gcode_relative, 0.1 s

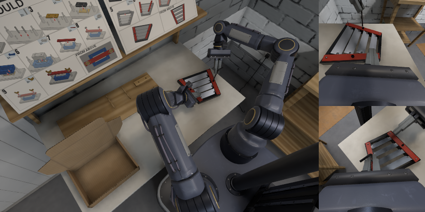R 388 -405 923, -48 44 -76, 67 74 0, 4. L 374 -246 871, -22 -85 -48, -97 25 0, 0. Base. Camera 146 322 1755, 32 -36 -88, -70 -71 4

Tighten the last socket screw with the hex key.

T1 G91 G1 X0.0 Y-0.1 Z-0.6 A0.0 B0.0 C0.0 S0.0
T2 G91 G1 X0.0 Y0.0 Z0.0 A0.0 B0.0 C0.0 S0.3
